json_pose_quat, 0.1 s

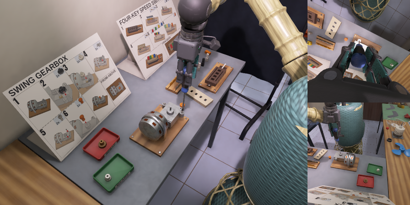R 465 76 254, 0 -1 -100, -17 99 -1, 31. Camera 190 639 761, 41 -56 -72, -81 -59 0
{"arm": {"position": [0.465, 0.076, 0.254], "rotation": [0.002, 0.084, -0.996, 0.004], "gripper": 0.031}}

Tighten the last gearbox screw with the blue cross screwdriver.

{"arm": {"position": [0.465, 0.076, 0.255], "rotation": [0.004, 0.318, -0.948, 0.000], "gripper": 0.000}}
